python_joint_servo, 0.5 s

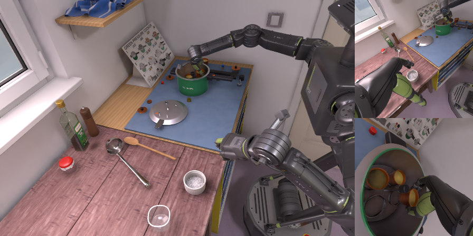R joints 97 28 -115 51 69 -95 76, 594 -399 111, -38 -19 -90, 47 -88 -1, 48, tips 16 16 124, 24 79 125, 6 79 125, -10 43 55, -22 42 51. L joints 50 76 -16 100 110 -90 2, 404 351 281, -17 -30 -94, -86 50 -1, 96, tips 15 12 123, 23 -106 124, 6 -106 125, -10 -40 66, -21 -39 60. Torso joints 450. Base. Camera 474 849 877, 17 -72 -67, -98 -16 -7
right.servo_j([1.690, 0.491, -2.007, 0.886, 1.199, -1.652, 1.319])
right.gripper.move(0.048)
right.move_thumb(0.016, 0.016, 0.124)
right.move_index(0.024, 0.079, 0.125)
right.move_middle(0.006, 0.079, 0.125)
right.move_ring(-0.010, 0.043, 0.055)
right.move_little(-0.022, 0.042, 0.051)
left.servo_j([0.881, 1.325, -0.287, 1.752, 1.919, -1.573, 0.026])
left.gripper.move(0.096)
left.move_thumb(0.015, 0.012, 0.123)
left.move_index(0.023, -0.106, 0.124)
left.move_middle(0.006, -0.106, 0.125)
left.move_ring(-0.010, -0.040, 0.066)
left.move_little(-0.021, -0.039, 0.060)
torso.move(0.450)
base.move(0.000, 0.000, 0.000)

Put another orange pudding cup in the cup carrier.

right.servo_j([1.616, 0.472, -2.028, 0.851, 1.198, -1.584, 1.357])
right.gripper.move(0.034)
right.move_thumb(0.016, 0.026, 0.123)
right.move_index(0.024, 0.072, 0.124)
right.move_middle(0.006, 0.075, 0.124)
right.move_ring(-0.011, 0.044, 0.055)
left.servo_j([0.885, 1.323, -0.288, 1.751, 1.919, -1.576, 0.028])
left.move_middle(0.005, -0.106, 0.125)
torso.move(0.449)
